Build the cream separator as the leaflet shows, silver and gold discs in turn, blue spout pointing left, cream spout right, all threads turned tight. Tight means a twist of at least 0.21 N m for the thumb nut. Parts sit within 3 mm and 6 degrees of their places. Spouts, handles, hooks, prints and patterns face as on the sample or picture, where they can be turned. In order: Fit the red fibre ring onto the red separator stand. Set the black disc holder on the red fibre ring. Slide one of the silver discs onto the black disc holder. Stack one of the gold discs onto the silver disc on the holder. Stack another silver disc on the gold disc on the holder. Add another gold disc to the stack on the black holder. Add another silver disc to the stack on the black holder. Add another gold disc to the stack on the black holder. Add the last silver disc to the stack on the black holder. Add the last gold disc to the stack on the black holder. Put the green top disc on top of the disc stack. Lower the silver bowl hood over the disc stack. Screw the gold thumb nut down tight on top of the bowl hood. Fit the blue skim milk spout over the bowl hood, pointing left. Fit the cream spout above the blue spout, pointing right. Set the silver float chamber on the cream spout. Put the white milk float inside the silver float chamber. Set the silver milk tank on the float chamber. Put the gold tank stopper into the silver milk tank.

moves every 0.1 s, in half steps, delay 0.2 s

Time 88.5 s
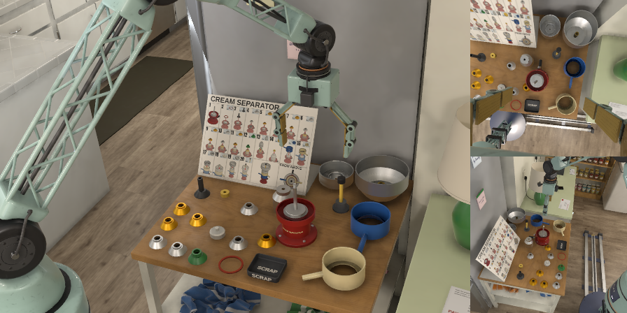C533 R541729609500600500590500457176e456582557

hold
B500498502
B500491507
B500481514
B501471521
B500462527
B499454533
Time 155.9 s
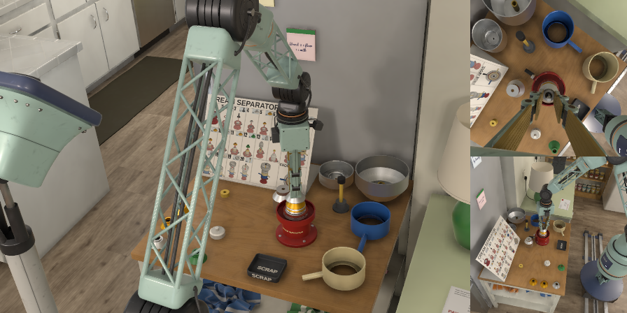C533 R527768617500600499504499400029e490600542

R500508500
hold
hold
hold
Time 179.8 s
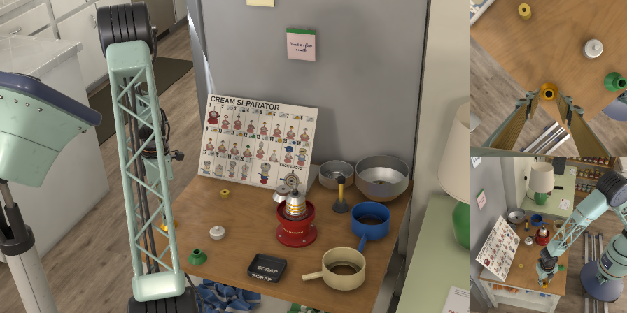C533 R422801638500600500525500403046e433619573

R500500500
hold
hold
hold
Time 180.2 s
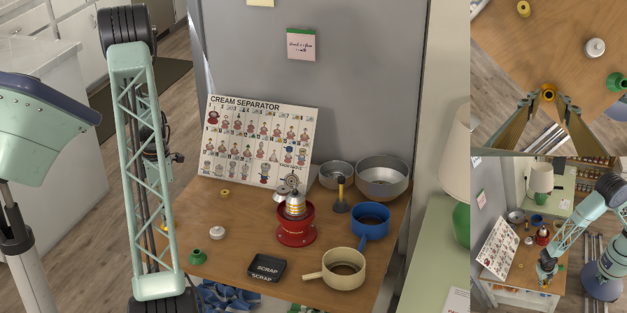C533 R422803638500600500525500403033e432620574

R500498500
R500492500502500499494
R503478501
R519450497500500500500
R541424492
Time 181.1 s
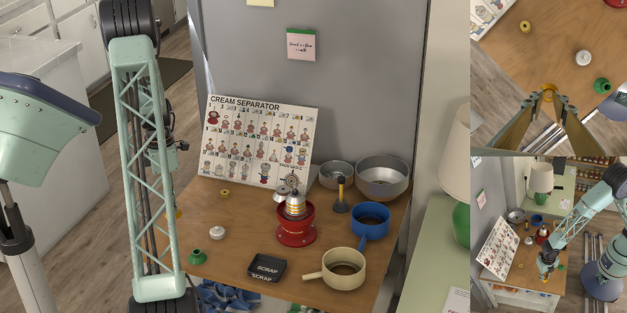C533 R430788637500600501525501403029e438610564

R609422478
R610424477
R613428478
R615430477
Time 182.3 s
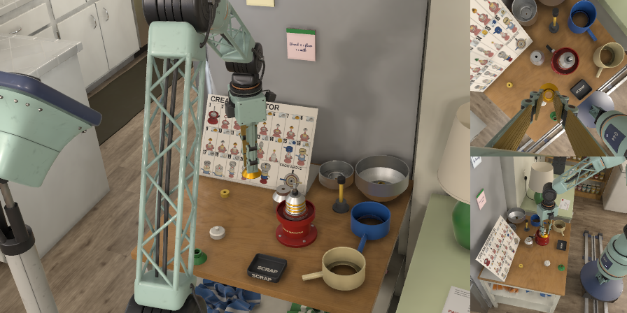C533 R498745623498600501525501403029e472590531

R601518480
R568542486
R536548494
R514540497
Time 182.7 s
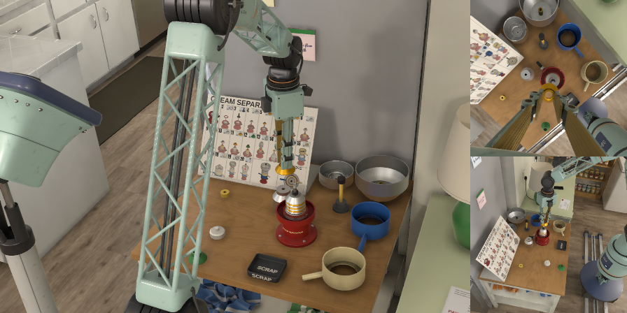C533 R522742618497600500525501403029e482591529

R502524499
R500512500
R500504500
hold
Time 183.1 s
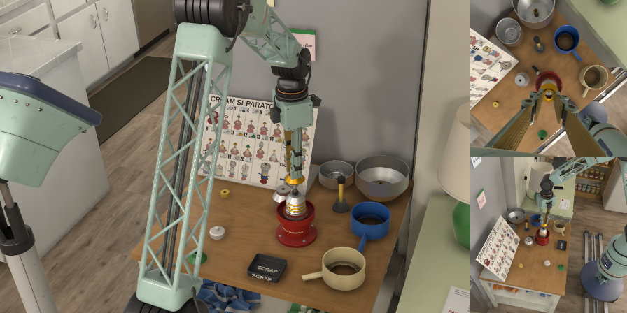C533 R527750617500600500525500403029e485594533

hold
R500506500
R500512500
R498528501
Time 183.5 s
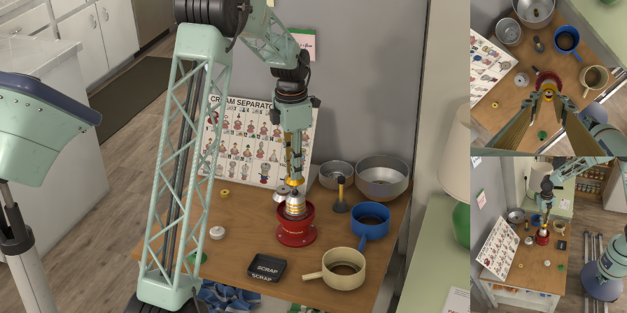C533 R527751617500600500525500403029e486594533

R497542499
R498556501
R500556500
R500548500
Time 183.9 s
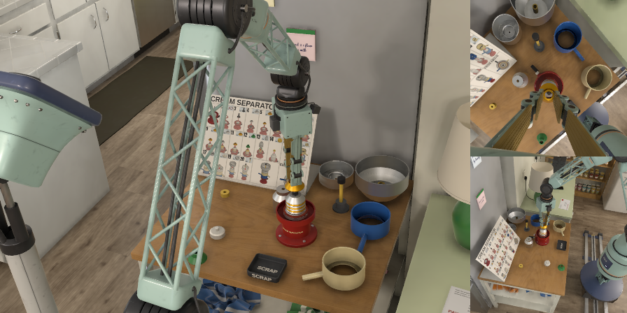C533 R527757617500600500525500403029e487596536

R499534498
R500518500
R500510500
hold
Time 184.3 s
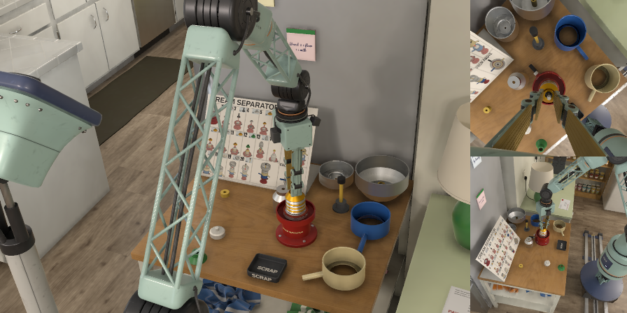C533 R527766617500600500525500403029e489599541

hold
R500502500500500500513
hold
hold
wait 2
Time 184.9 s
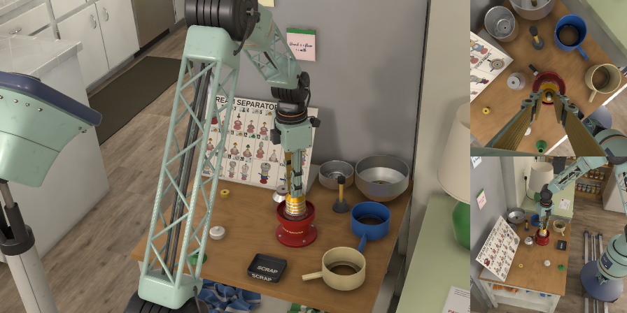C533 R527766617500600500525500403029e489600541

hold
R500494500
R500488500
R499470498500500500504
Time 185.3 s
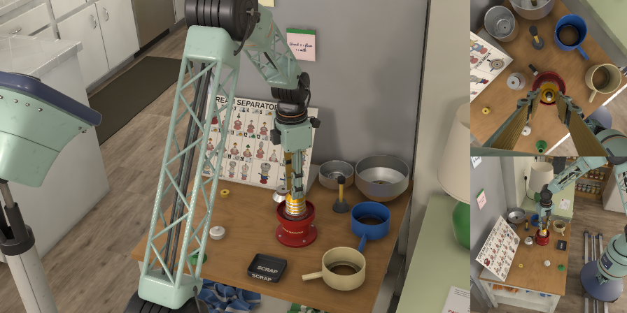C533 R527767617500600500525500403042e489600541

R499448498
R484438495
R461448491
R430474483
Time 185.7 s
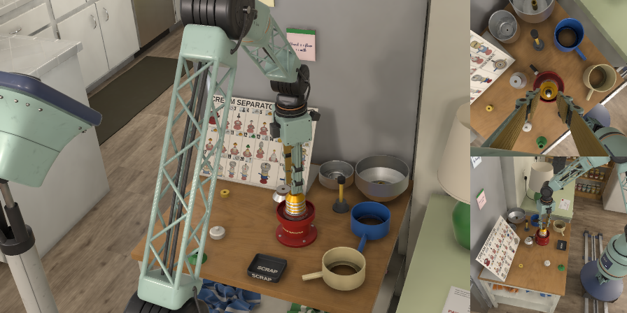C533 R526759617500600500525500403046e488597538

R400496474
R384516469
R380528467
R384538469
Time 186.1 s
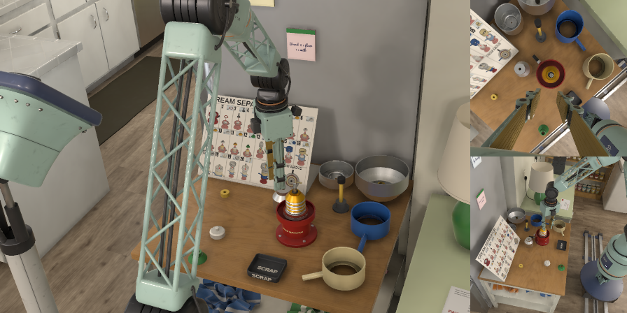C533 R510755613501600500525500403046e479592531

R384544469
R385550471
R386556470
R391560470
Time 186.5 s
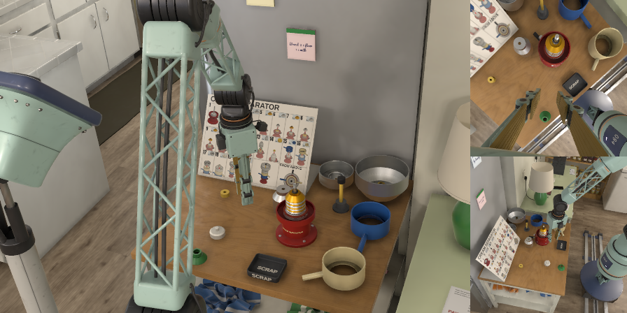C533 R486763606502600500525500403046e468589530

R394566471
R397570474
R403578475
R418580478
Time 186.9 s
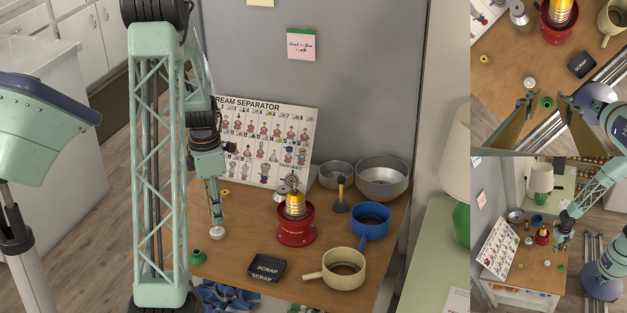C533 R464775600502600500525500403046e458591535

R441576484
R466560491
R486544496
R497528499
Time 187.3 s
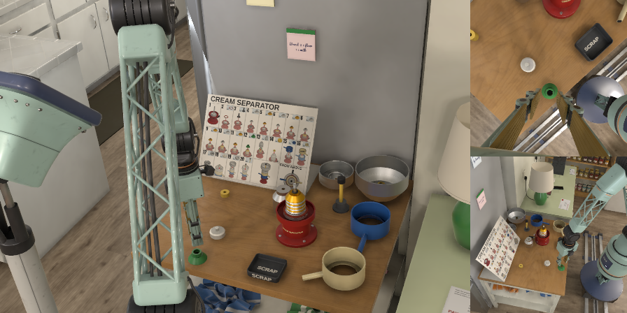C533 R449790597502600500525499403046e449597547

R500516500
hold
hold
hold
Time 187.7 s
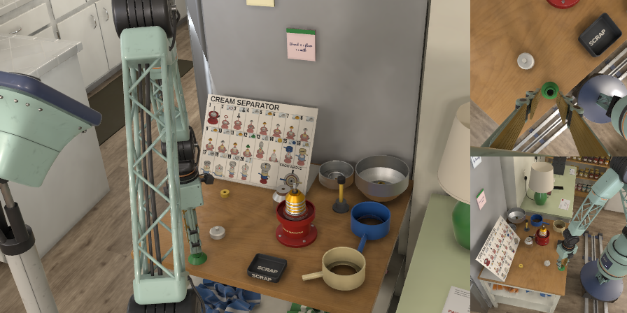C533 R448796596500600500525500403046e448601553

R503510496
R504518495
R504530495
R503532496
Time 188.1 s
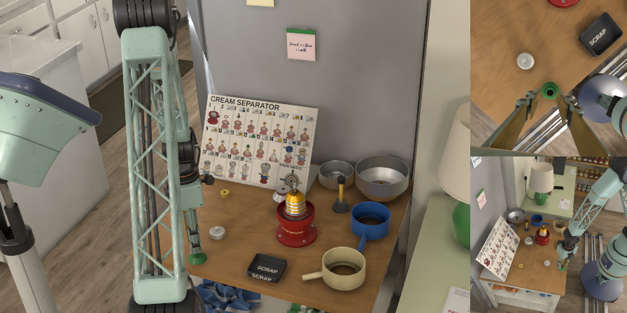C533 R448797596500600500525500403046e449602553

R501526497
R499512498500500500478
R500502500
hold
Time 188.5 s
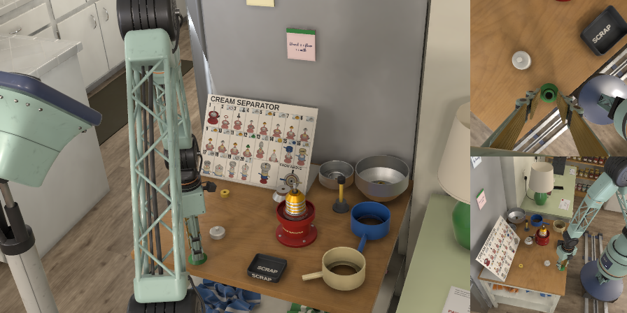C533 R449802595500600500525500403046e449605558

hold
hold
hold
R500498500500500500494
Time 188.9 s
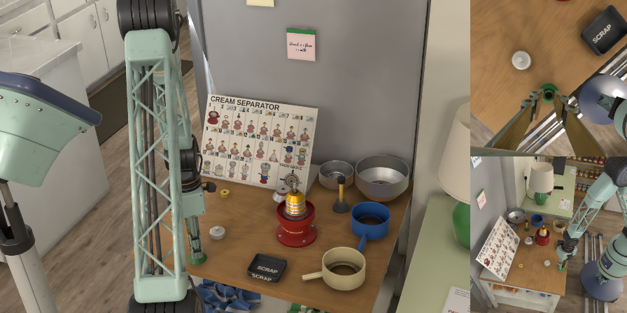C533 R449802595500600500525500403029e449606559

R500490500
R503476501
R511446503
R526414506
R550394512
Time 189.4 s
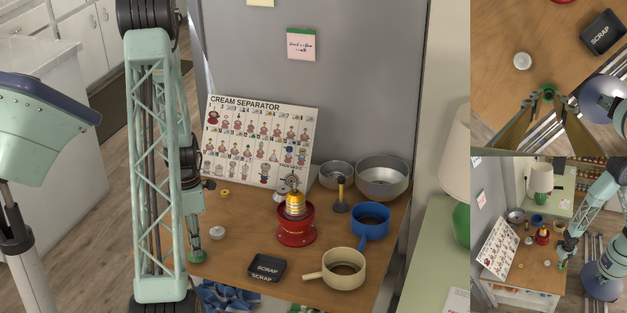C533 R449799595500600500525500403029e449604557

R569392519
R587398526
R597404528
R604414528
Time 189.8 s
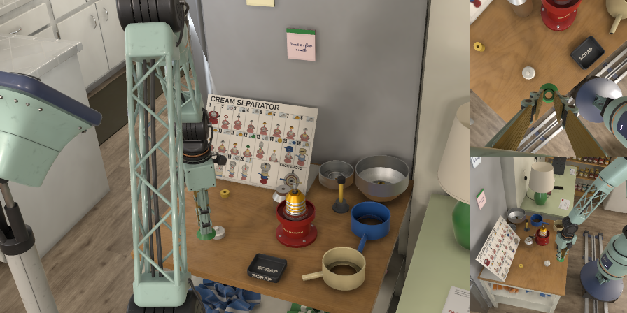C533 R460778598499600500525501403029e455593540

R609418530
R613426532
R616430533
R618438534
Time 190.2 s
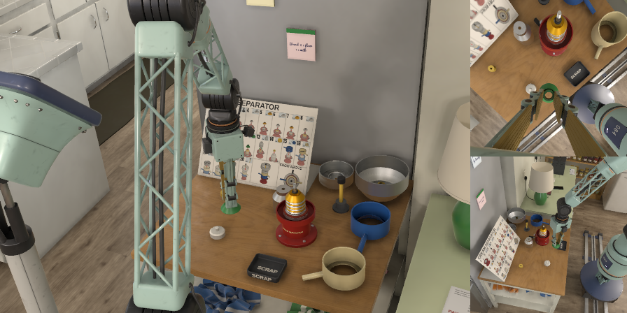C533 R481760604498600500525501403029e464588528

R623442534
R628454536
R625466535
R610490532
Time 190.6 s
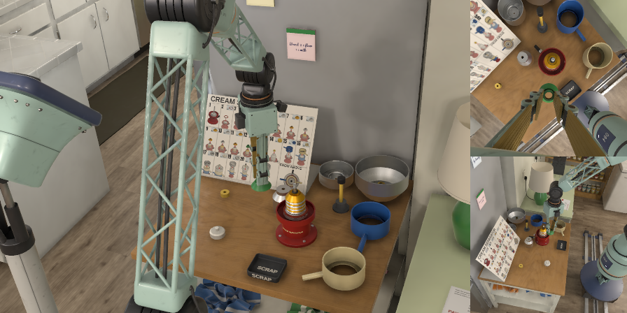C533 R505747611498600500525500403029e473588525

R587514523
R553532515
R522534507
R504524503
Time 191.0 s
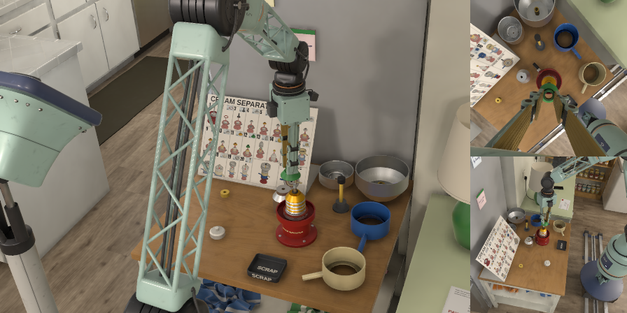C533 R526745616498600499525500403029e484592530

R501514502
hold
hold
hold
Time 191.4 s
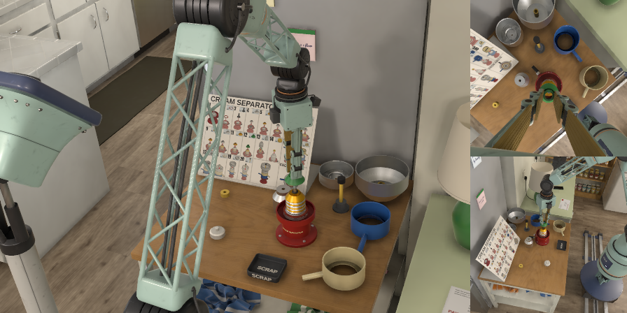C533 R527750617500600500525500403029e485594533

R500506500
R499512498
R499526498
R499538498
R500550500
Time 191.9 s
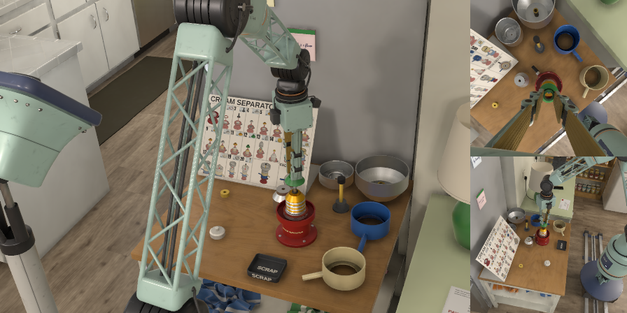C533 R527751617500600500525500403029e486594533

R500552500
R500544500502500499500
R500530500
R500514500
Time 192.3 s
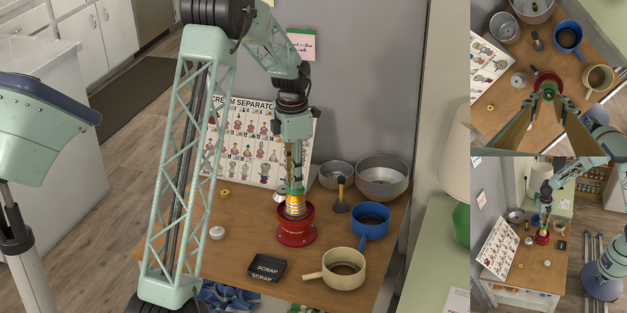C533 R527760617500600499525499403029e488597538

R500508500
hold
hold
hold
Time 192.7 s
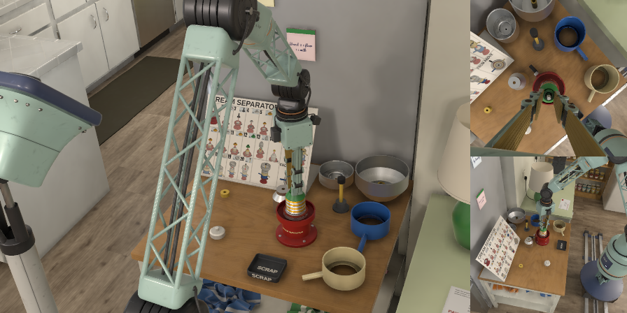C533 R527765617500600500525500403029e489599540

R500502500500500500513
hold
hold
hold
hold
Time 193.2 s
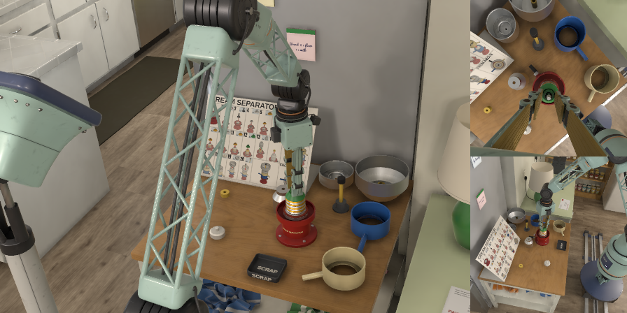C533 R527765617500600500525500403040e489599540

hold
R500494500
R500486500
R498464501500498500540
R497438506500494500540
R494428523500478500540
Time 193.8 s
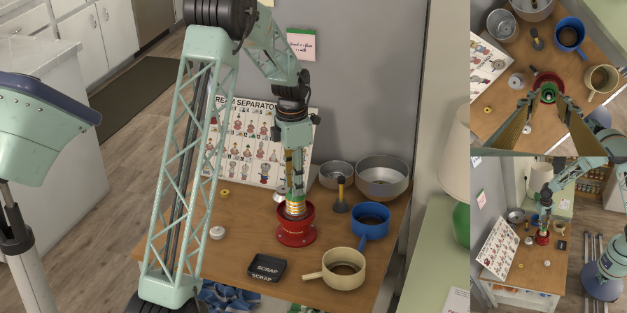C533 R527764617500600500525500403042e489598539

R491442546498458501540
R488470566498440501533
R483496575498430501500
R483522577500426500500
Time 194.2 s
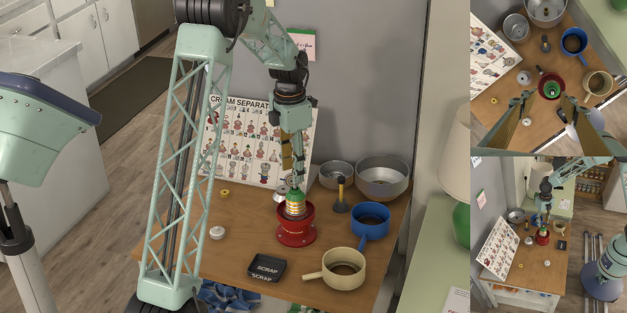C533 R526751621500600500539500408073e485595536

R482546580500426500500
R483568577503430501500
R483594575503434501500
R487606559504446500500
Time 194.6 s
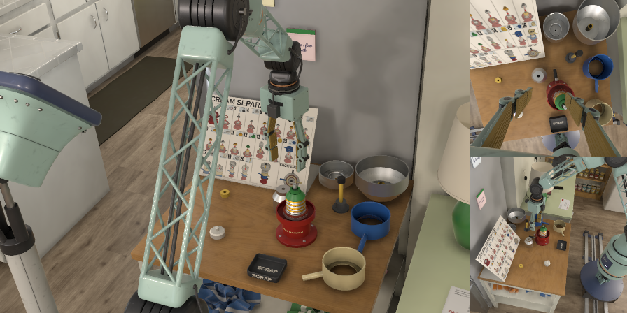C533 R522753636500600499579499439092e485602547

R491604539504464500500
R496584518504482500500
R498560508
R498536501504498500500
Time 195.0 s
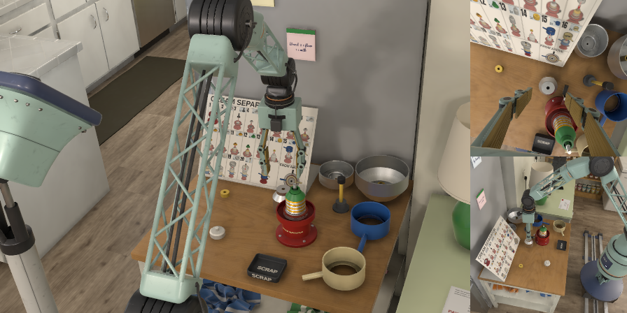C533 R520773649500600498596500473092e488615563

R499518498
hold
hold
hold
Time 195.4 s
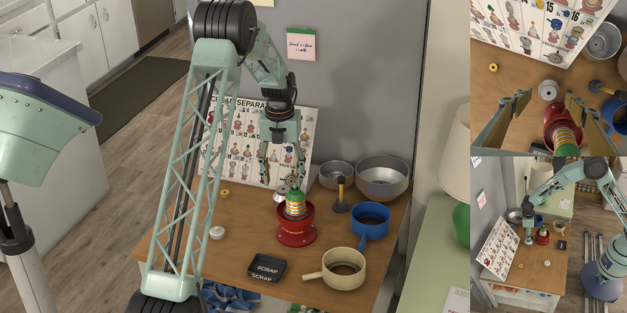C533 R519782650500600500597500476092e489619567

R500510500
R500524500
R502554499
R502574499
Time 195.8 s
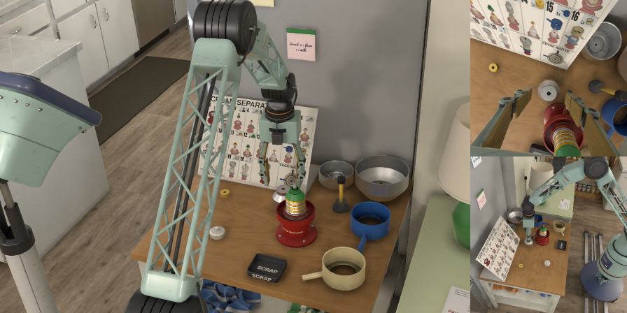C533 R519782649500600500597500476092e489619567

R500570500
R500550500
R500526500
R500514500502500499474
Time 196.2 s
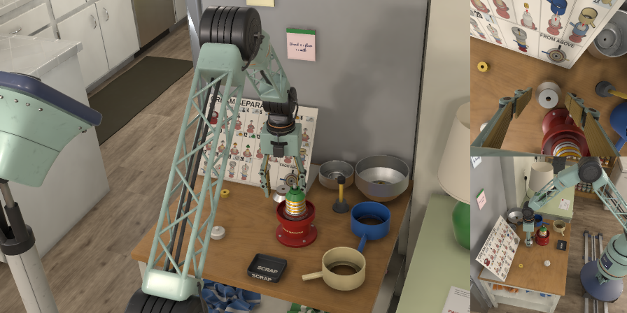C533 R520795649499600499597500476092e492626573

hold
hold
hold
hold
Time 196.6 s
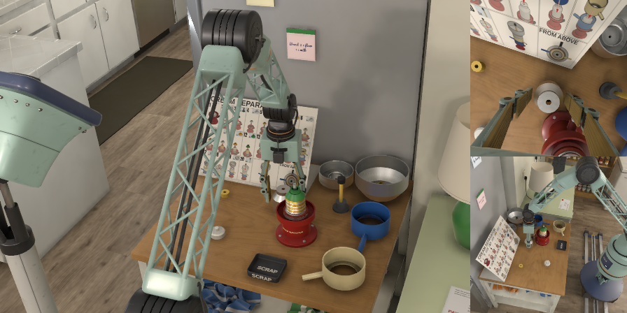C533 R520799649500600500597500476086e492627574

hold
R500500500500500500492
R500492500
R500478500
R500446500
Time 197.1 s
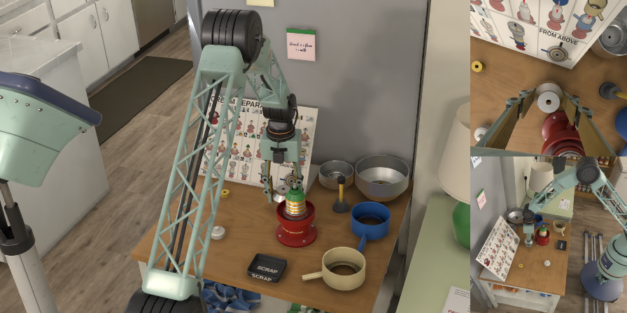C533 R520799649500600500597500476073e492627574

R501414497
R502384492
R503372485
R506370477
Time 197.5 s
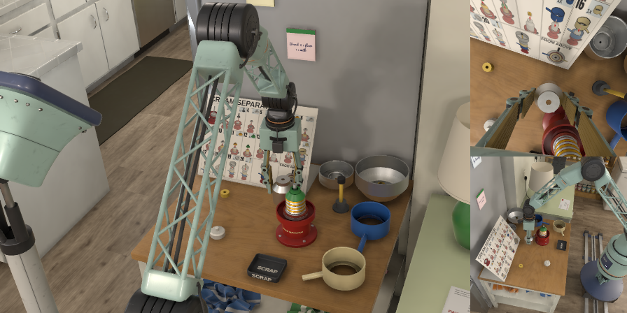C533 R520786649500600501597500476073e490622570

R507372467
R511378453
R516386437
R521406416
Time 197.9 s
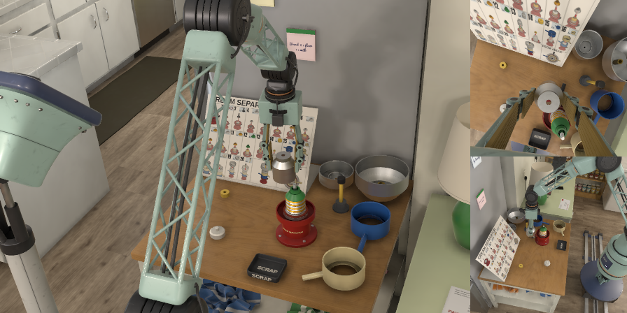C533 R521760644500600502597500476073e486608555

R521430400
R521466400
R520498414
R515522447
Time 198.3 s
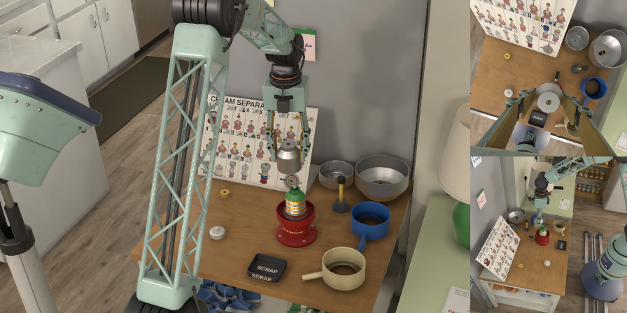C533 R525742627500600503597501476073e484595536

R506528474
R503522494
R501512497
hold
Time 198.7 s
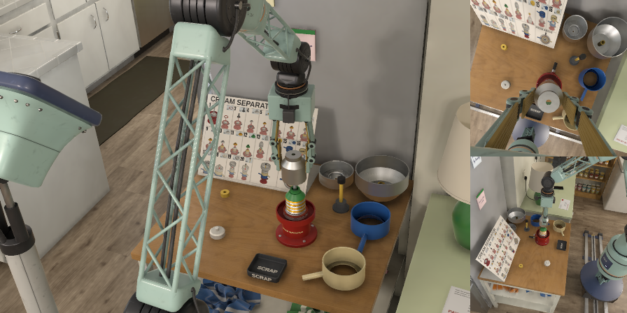C533 R527746617500600501597501476073e484592530

R500500500
hold
hold
R500504500
R500510500
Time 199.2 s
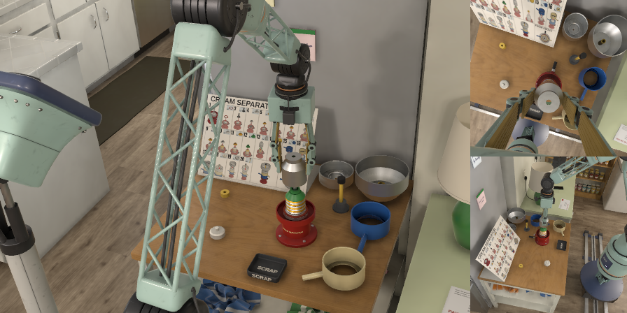C533 R527746617500600500597500476073e485593531

R499522498
R501536497
R502552499
R500564500
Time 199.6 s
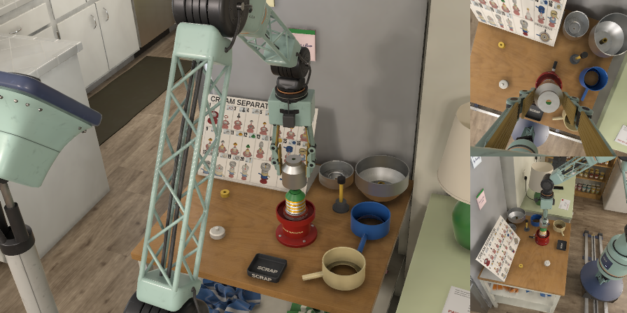C533 R527750617500600500597500476073e485593532

R500568500
R500568500
R500560500
R500552500
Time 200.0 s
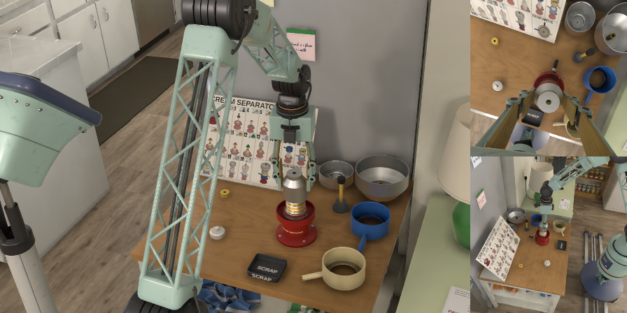C533 R527763617500600500597500476073e488598538

R499538498
R500526500
R500512500
R500506500
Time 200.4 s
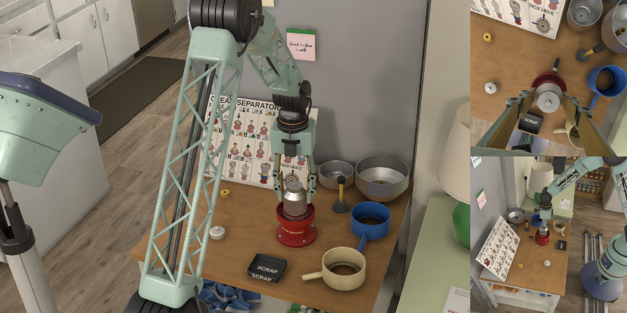C533 R527773617500600500597500476073e491602544

R500502500
hold
hold
R500502500500500500515
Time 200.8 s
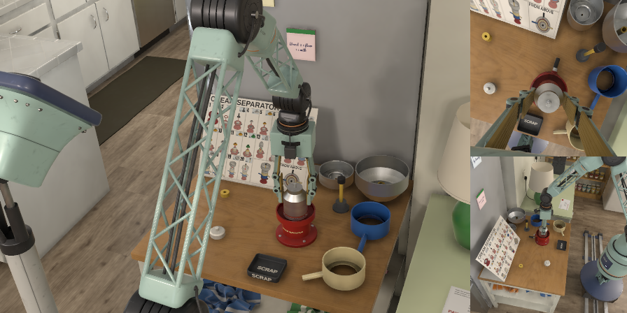C533 R527774617500600500597500476073e492603545

hold
hold
hold
hold
hold
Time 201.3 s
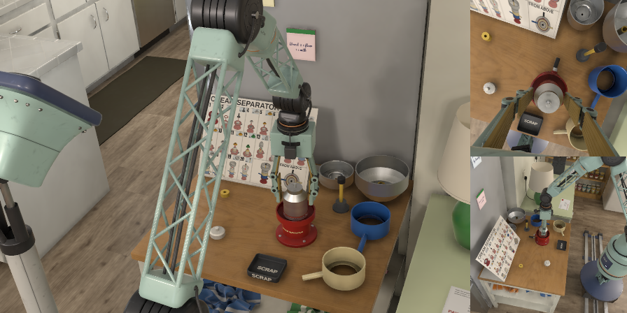C533 R527774617500600500597500476088e492603545

R500496500
R500488500
R500466500
R500436500
R497412504500500500460
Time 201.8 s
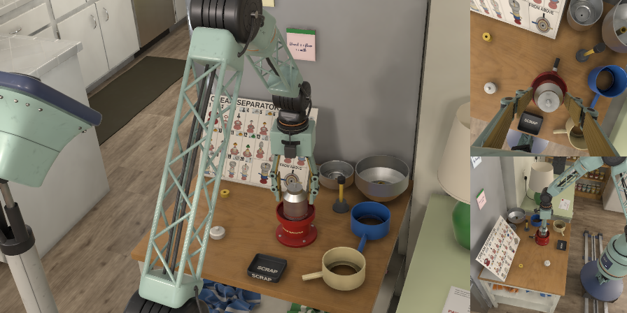C533 R527773617500600500597500476088e491602545

R491404509500498500460
R477420524498490501460
R456444544498482501464
R434476567498474501500
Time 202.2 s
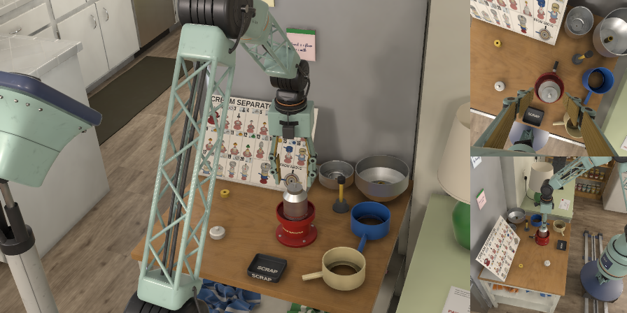C533 R526755618500600501597500477075e487596536

R420504579498468501500
R413526588500464500500
R413542588501464502500
R414552585501466502500
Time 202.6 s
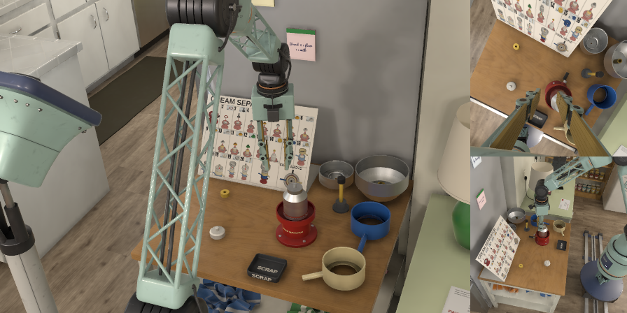C533 R513751631500600499600500496046e480597540

R417560583503466501500
R419564582504466503500
R422566578504468503500
R424574577504470503500
